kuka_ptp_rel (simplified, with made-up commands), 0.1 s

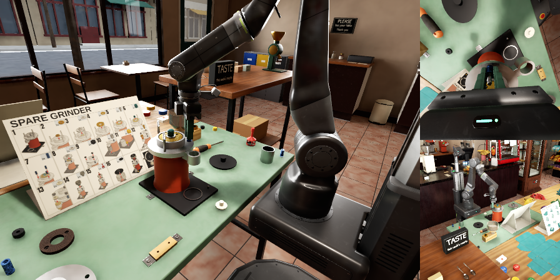R joints -24 23 102 0 55 143, 444 99 194, 0 0 -100, -87 49 0, 17. Torso joints 407. Base. Camera -53 606 515, 56 -71 -43, -77 -64 5

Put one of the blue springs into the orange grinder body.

GRIP(36.1)
